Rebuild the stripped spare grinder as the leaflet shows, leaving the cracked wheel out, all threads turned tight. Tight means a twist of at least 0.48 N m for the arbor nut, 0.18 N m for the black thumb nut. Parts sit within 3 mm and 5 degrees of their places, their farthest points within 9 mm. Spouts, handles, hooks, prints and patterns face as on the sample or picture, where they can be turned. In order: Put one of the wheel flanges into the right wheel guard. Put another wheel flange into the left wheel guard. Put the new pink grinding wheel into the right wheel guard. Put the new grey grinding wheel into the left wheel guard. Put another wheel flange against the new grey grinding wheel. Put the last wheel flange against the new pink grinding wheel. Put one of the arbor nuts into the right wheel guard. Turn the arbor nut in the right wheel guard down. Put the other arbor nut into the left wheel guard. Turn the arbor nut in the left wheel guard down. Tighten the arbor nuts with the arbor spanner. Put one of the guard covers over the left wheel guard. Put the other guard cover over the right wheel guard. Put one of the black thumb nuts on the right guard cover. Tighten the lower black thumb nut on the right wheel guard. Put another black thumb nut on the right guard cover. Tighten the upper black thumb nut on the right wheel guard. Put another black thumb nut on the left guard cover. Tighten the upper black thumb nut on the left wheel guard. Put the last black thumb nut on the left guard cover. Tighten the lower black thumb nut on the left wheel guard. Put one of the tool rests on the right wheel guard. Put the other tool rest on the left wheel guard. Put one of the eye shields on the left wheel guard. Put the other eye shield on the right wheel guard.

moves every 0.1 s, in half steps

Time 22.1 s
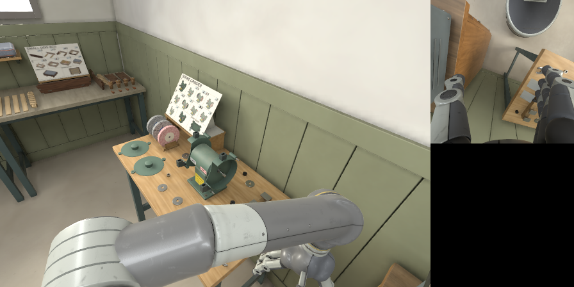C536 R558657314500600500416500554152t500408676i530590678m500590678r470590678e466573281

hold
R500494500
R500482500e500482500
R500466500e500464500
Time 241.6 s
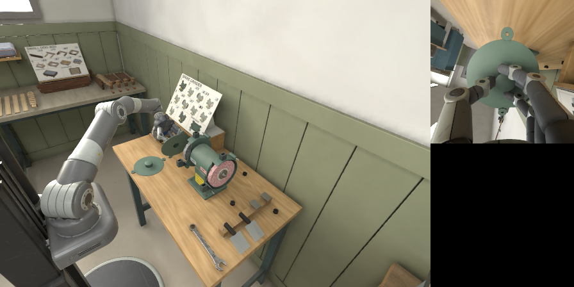C536 R451681499551539423573527563037t500475674i530500676m500536680r470514674e393620461

R544494487466490513500
R545494488466490513500
R546492486466492513500
R548492485468494514500
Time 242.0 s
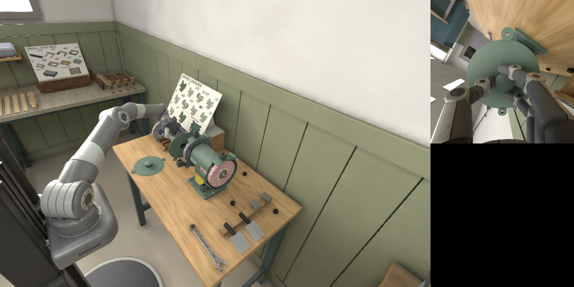C536 R462679495553523418564553556037t500475675i530500677m500536680r470514674e395628464

R551494487467494516500
R549496490468496514500
R542500493475498512500
R528502495483498507500
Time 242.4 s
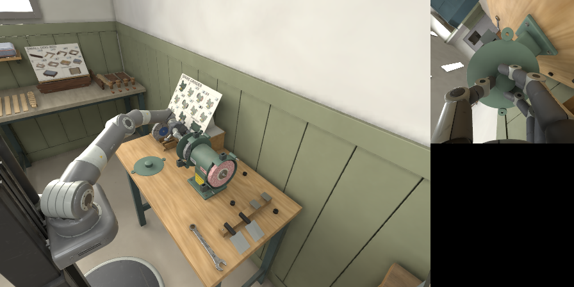C536 R472678493553512416556569545037t500475675i530500677m500536680r470514674e398639465

hold
Rt500519493i500503501m500463486
hold
hold
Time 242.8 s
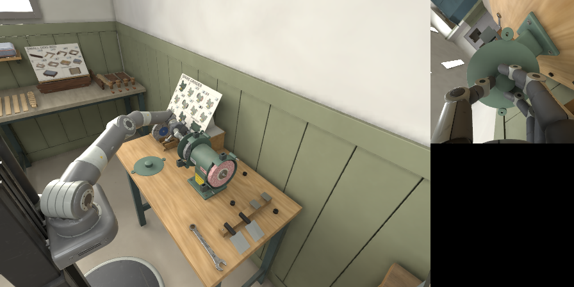C536 R473678493553510416556571544037t500475675i530500676m500536679r470514674e399640465

hold
R500496497505498503500
R500494497508496506500
R500494497507496505500
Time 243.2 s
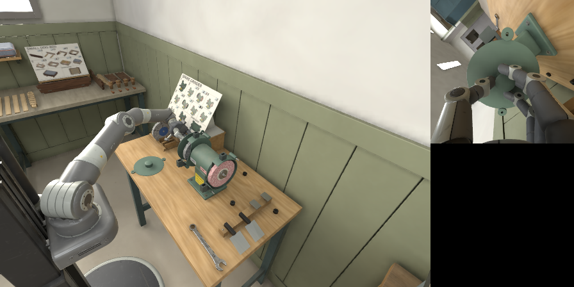C536 R473678493555515417553570547037t500475675i530500676m500535679r470514674e399635464

Ri500504502
R502500497
R505498493
R507498490
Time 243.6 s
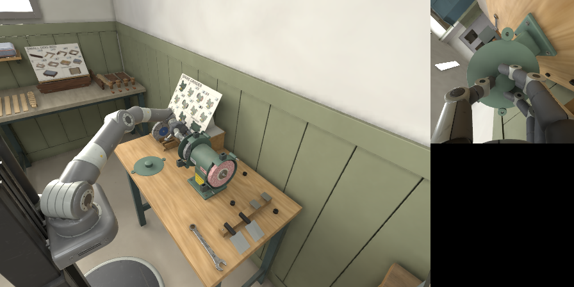C536 R473678492555515418552570548037t500475675i530501677m500535679r470514674e399632464

R507500490
Re508488496
hold
R501498498
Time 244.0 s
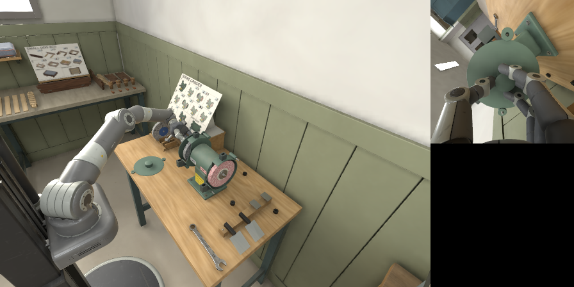C536 R474678491555515418552570548037t500475675i530501677m500535679r470514674e400630463

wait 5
R501498498
hold
Ri500505502
hold
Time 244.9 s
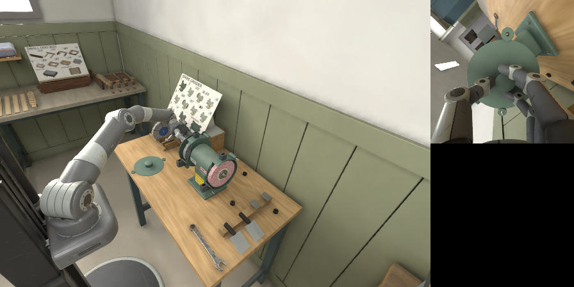C536 R474678491555515418552570548037t500475675i530501677m500535679r470514674e401630463

R502498497
R507498490
R509498487
R509500487
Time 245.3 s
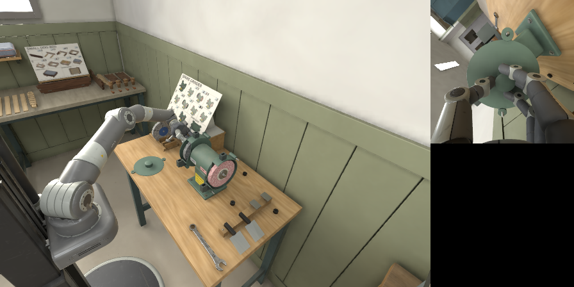C536 R476678489555515418552571548037t500475675i530501677m500535679r470514674e401628463

R507500490
hold
Ri500503502m500465487
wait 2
R502500497t500510497i500501500m500481495
R504502498t500499500i500500499m500499500
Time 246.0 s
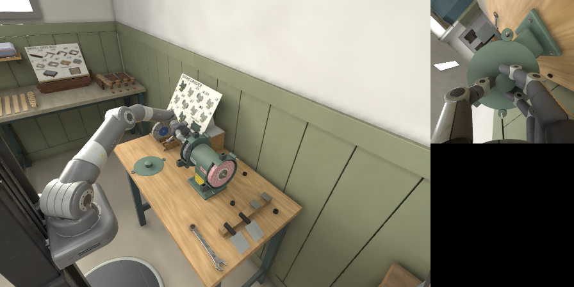C536 R476678488555515418552570548037t500475675i530502678m500536679r470514674e401627463

Rt500498500i500502500m500501500r500502500
R506502499t500497500i500504500m500502500r500503500
R506504499t500497500i500506501m500503500r500505501
R504504501t500492500i500516501m500507499r500511502
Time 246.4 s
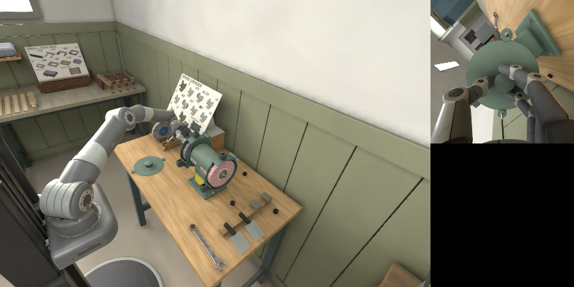C536 R476678488555515418552570548043t500471675i530502676m500538679r470517674e402628463

R506504502t500481500i500537501m500513499r500521503
R503504502t500477500i500547499r500521503
R494502508t500476500i500538498m500506499r500517502
R487500515t500482500i500515500m500499500
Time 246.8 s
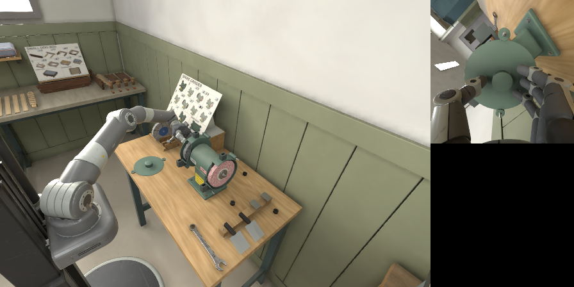C536 R477679489555515418553570548074t500452675i530544677m500549678r470538677e402630463

R482500522t500498500i500499501m500495500r500505501
R483502520t500507501m500493500
R492500511t500510501m500495500
hold
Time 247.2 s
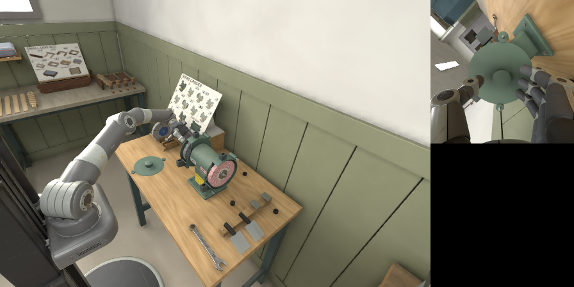C536 R474679493555515418552570548069t500451676i530544678m500544678r470542678e400635464

hold
Rt500502500
hold
hold
R487500505505496506500t500501500
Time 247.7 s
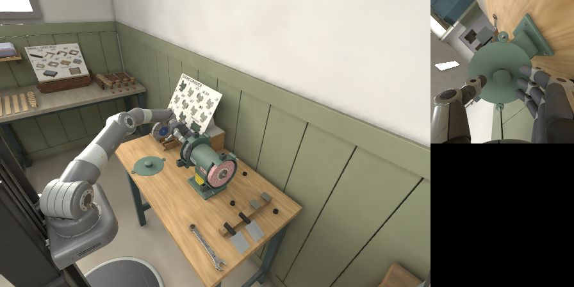C536 R473679493555516418552571548065t500455676i530543678m500543678r470542678e400635464

R470500511510494514500t500508498i500496500m500495499r500496499
R455506508515490520500t500504500i500497500m500496500r500497500
R451516504519486525500t500508499i500496500m500496500r500496500
R449516503518486530500t500518497i500490499m500490499r500490499
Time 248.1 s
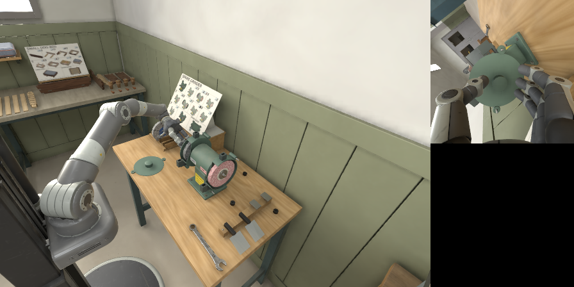C536 R464682495558534426535572560055t500461675i530540678m500539678r470539678e398620461

R450516501518486530500t500503500i500498500m500498500r500499500
R454516502518484530500t500496501m500501500e522418462
R457514502519484533500
R458514500519484533500
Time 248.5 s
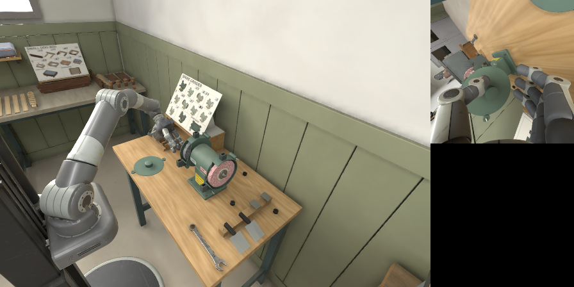C536 R454686496556556439510568572053t500461676i530538678m500538678r470538678e401602453

R458514500517484532500
R458514500515484530500
R461514497515484530500
R461516497517484532500
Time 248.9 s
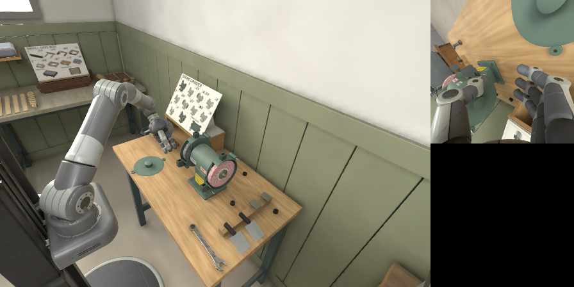C536 R444690496548574453486559579055t500460676i530538678m500538678r470538678e406590444

R461516497517484532500
R462516495517484532500
R462516495517484532500
R460516494518484530500
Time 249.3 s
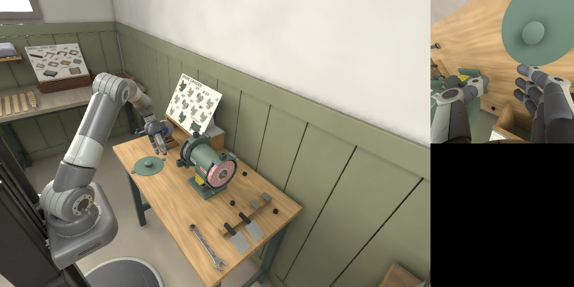C536 R435694496534589469463543583055t500459676i530538678m500538678r470538678e412581435

R459518493518484530500
R455520491518484530500
R454522492521484529500
R450524491521486529500
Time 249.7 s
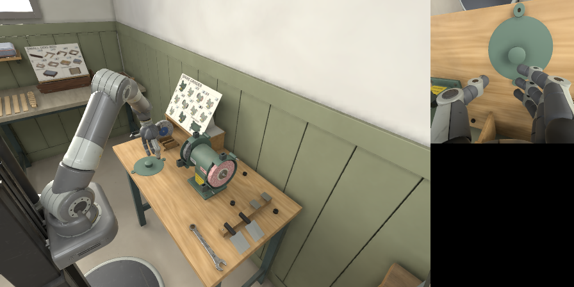C536 R424699494516598486446521582055t500459676i530538678m500538678r470538678e417575425

R448526490521488529500
R454530492519490525500
R467528494516492519500
R482518497509496511500
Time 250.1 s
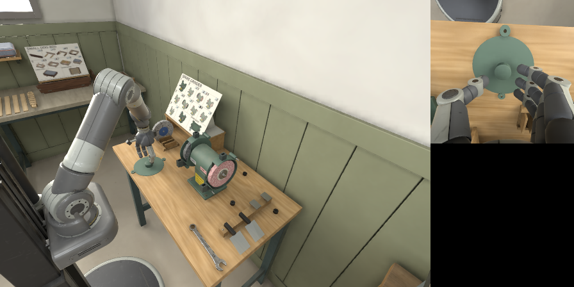C536 R414705493501600499438501579055t500459676i530538678m500538678r470538678e423572419

hold
hold
R501500498
hold
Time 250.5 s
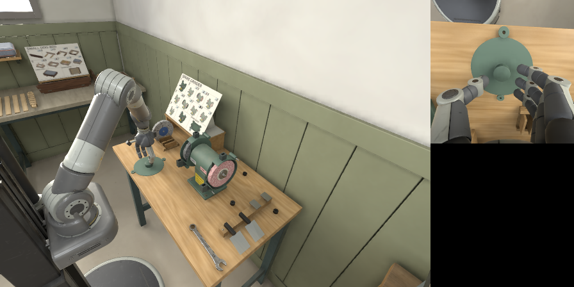C536 R414705493500600500438500579055t500459676i530538678m500538678r470538678e423573418

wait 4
R500502500
hold
hold
hold
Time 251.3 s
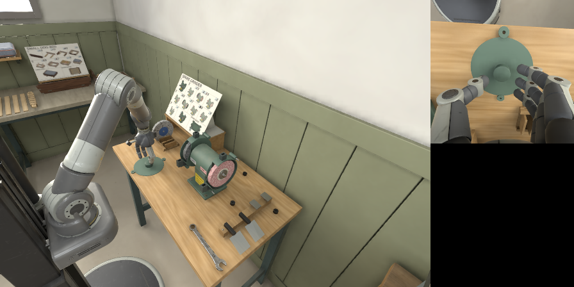C536 R414706493500600500438500579055t500459676i530538678m500538678r470538678e424573418

R498514499
R497528498
R498532496
R500528497
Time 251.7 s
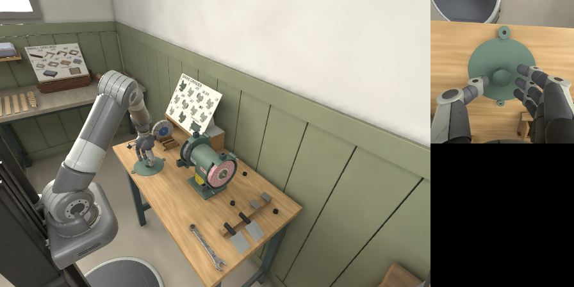C536 R414711493500600499438500579055t500459676i530538678m500538678r470538678e424575421

R500524500
R499520502
R500512500
hold
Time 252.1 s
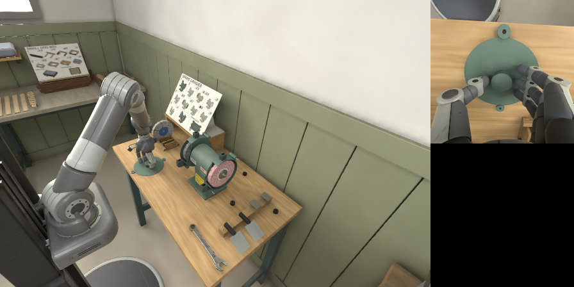C536 R414715493500600499438500579055t500459676i530538678m500538678r470538678e425577423

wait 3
R500500500
Rt500505500i500496500m500495500r500496500
hold
Rt500505500i500496500r500496500
Rt500505500i500496500m500495500r500496500
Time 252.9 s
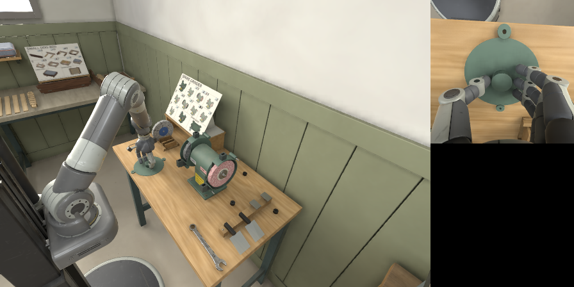C536 R414715493500600500438500579047t500463676i530535678m500534678r470535678e425577423

Rt500505500i500496500m500495500r500496500
Rt500505500i500496500r500496500
Rt500500499i500496500m500495500r500496500
Ri500496500m500501500r500496500
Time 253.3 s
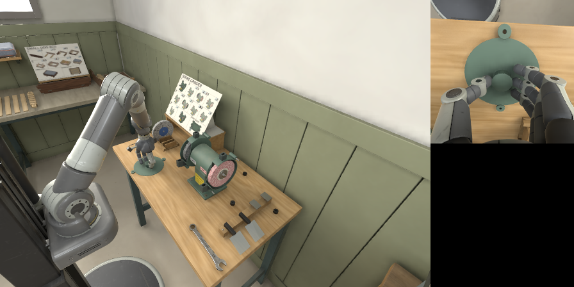C536 R414715493500600500438500579041t500466676i530530678m500531678r470530678e425577423

Rt500499500i500496501r500496501
Ri500496501m500501500r500496501
Ri500496500r500496500
Ri500494500r500494500
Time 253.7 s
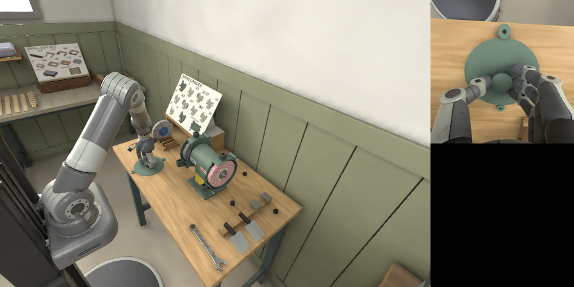C536 R414715493500600500438500579043t500465676i530525678m500532678r470526678e425577423

Ri500494500r500494500
Ri500495500r500495500
Ri500494500r500494500
Ri500494500r500494500
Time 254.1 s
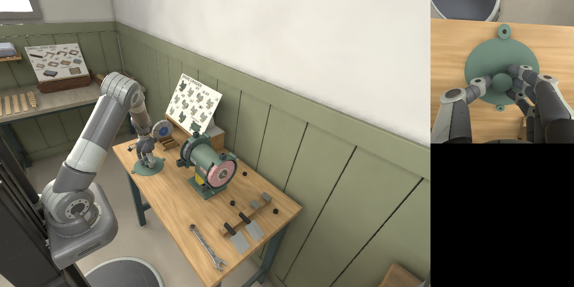C536 R414715493500600500438500579043t500465676i530519678m500532678r470519678e425577423

Ri500495500r500494500
Ri500494500r500494500
Ri500494500r500494500
Ri500494500r500494500
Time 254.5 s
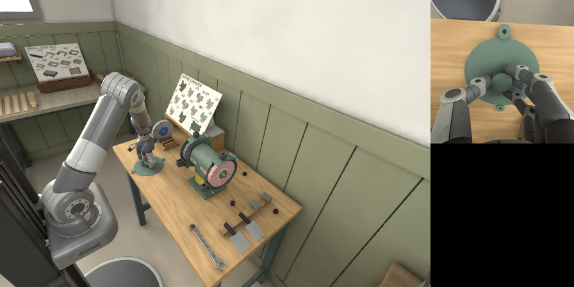C536 R414715493500600500438500579043t500465676i530512678m500532678r470512678e425577423

Ri500494500r500494500
Rt500506499i500497499m500497500r500497499
Rt500517496i500493497m500491498r500493497
Rt500526491i500490494m500486496r500490494
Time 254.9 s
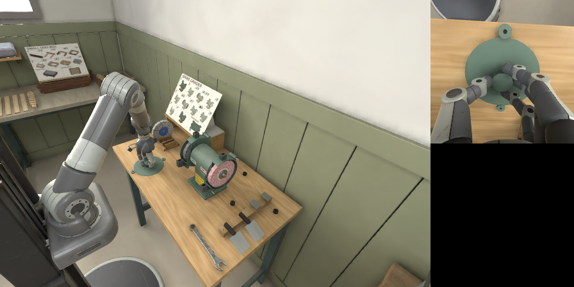C536 R414715493500600500438500579039t500469676i530506677m500531678r470507677e425577423

Rt500519494i500493496m500488497r500493496
Rt500518494i500494498m500484496r500494498
Ri500497500m500481496
Rt500518494
Rm500481495r500495498
Rt500519493
R500496500t500521493i500497499m500480495r500494498
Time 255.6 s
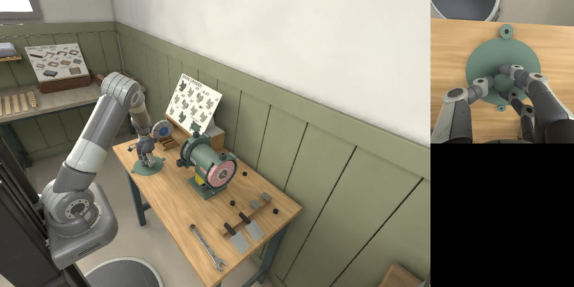C536 R414715493500600500438500579038t500471675i530502676m500532678r470504676e425577423

R500484500
R502466494499500502500t500521492i500496498m500479494
R511450471498506510500t500521492i500495498m500476493
R522440445495512521500t500523491i500494497m500474492r500494497
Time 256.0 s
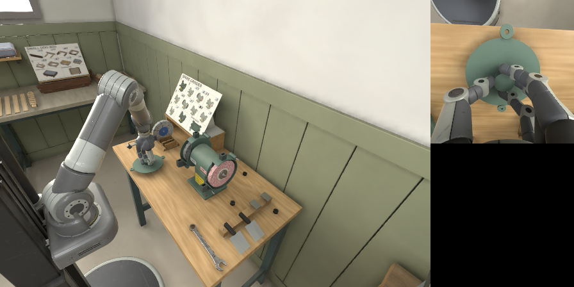C536 R414708490497600499440499580037t500473675i530502675m500534679r470502676e426573418

R536442428493516527500t500523491i500495498
R547448423492520529500t500524491m500473492
R551452421492522529500i500499500m500472491r500497499e540488418
R551454421491522530500i500501501m500470490r500500501e535492422
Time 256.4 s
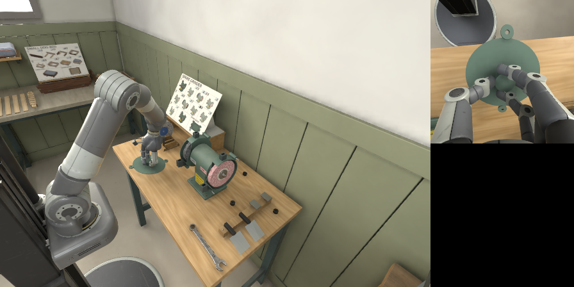C536 R423697474477597497453492588037t500475675i530497674m500536680r470497674e433568399

R553458422491524530500
R550460425489524529500m500468489
R549460427489526526500
R548462429489526526500
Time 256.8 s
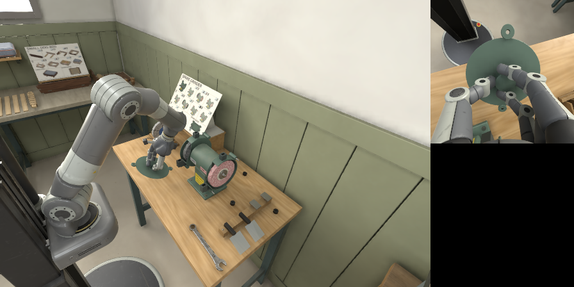C536 R434687458456590497472490595037t500475675i530498674m500536680r470497674e437566385

R544464431490528525500
R544466433488528524500
R546466435488528524500m500467489r500502501
R547468437489530522500
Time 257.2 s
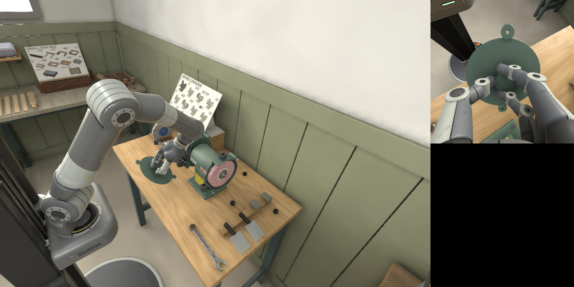C536 R443679443441581502495494600037t500475675i530498674m500536680r470497674e439566376

R548470439488530521500
R549470441488530521500
R549472444489530519500i500502501m500467488r500503502
R548474446489530519500
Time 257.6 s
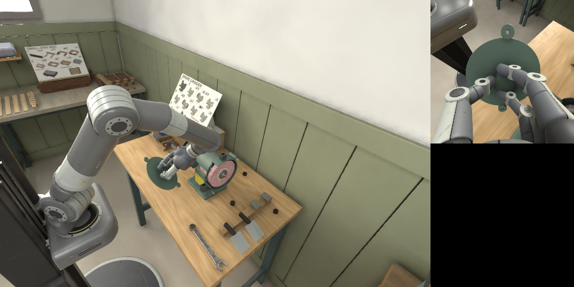C536 R454673430431572511519503598037t500475675i530498674m500536680r470497674e441567368

R548474446489530519500
R551476448489530519500
R552478451489530519500
R553478452492530519500
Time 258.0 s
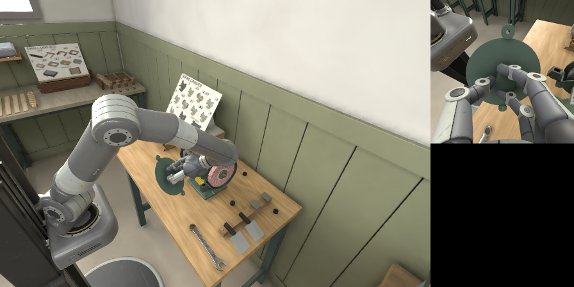C536 R465667419426563523540515590037t500476675i530498674m500536680r470498675e445570362

R557478454492530519500
R558482455492530519500i500502502m500466487r500504502
R559484458493530520500
R562484461493530520500
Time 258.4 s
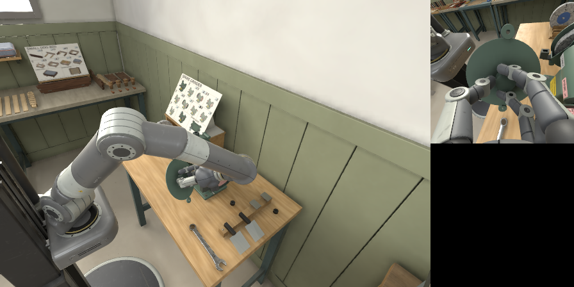C536 R478663409424554537557527578037t500476675i530498675m500536679r470498675e450575356

R566488461493530520500
R567490464495530521500
R571492469497530522500
R574494471498528523500
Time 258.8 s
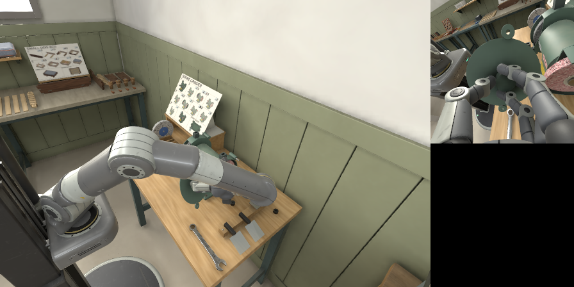C536 R494660402427544553568540561037t500476675i530498675m500536679r470498675e458584349

R579500478500528524500
R585504487502528526500i500503501m500465487r500505503
R584516506505526528500
R582530526506524529500
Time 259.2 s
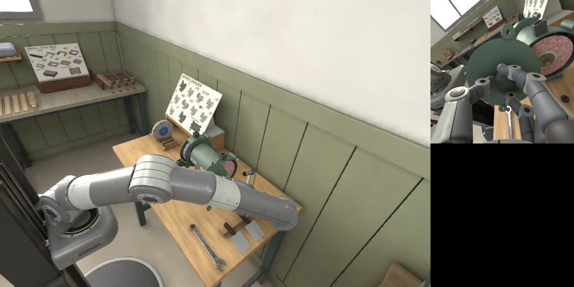C536 R512661399432529567570553547037t500476674i530498675m500536679r470498675e469601345

R566546552506520529500
R549556573509516529500
R533560585510514527500
R526558584509510526500
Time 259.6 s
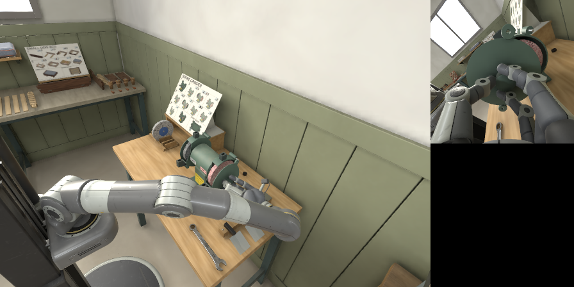C536 R524672413436510576562566543037t500476674i530498675m500537679r470498675e480622352

R518544569509506519500e521572529
R509530550508504513500i500504503r500506503e511552515
R502512526
R499504512
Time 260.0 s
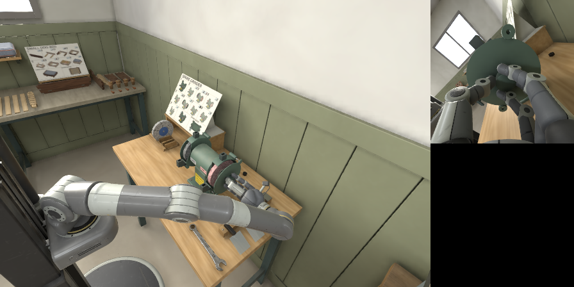C536 R527679424438500578555570544037t500476674i530499675m500537679r470498675e483635357

hold
R499498502
hold
hold
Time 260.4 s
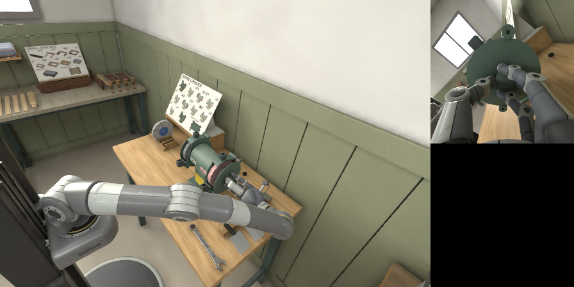C536 R527679425438500579556570544037t500476674i530499676m500537679r470498675e483634357

hold
R494494498496506499500
R491490496491512499500
R492490497494510498500
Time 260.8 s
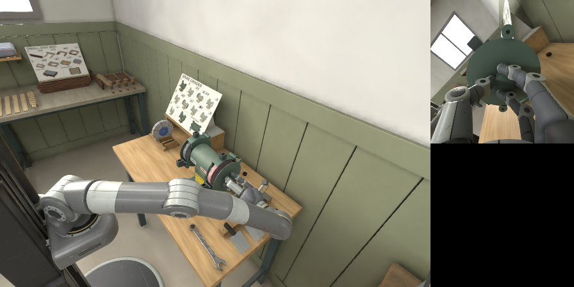C536 R526678424442503581558571539037t500476674i530499676m500537679r470498675e482627356

R496496502m500465487r500507504
R498500506
R495498507
R493498507
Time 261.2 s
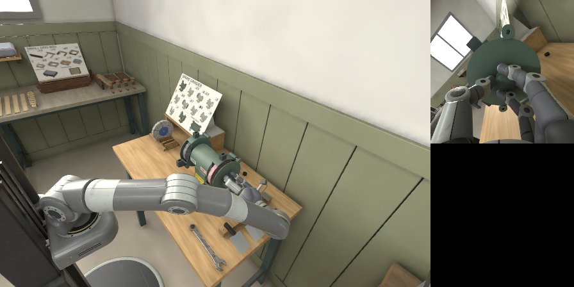C536 R525678425443504582559571538037t500476674i530499676m500537679r470499676e481624357

R491500509
R494500505
hold
R500498500
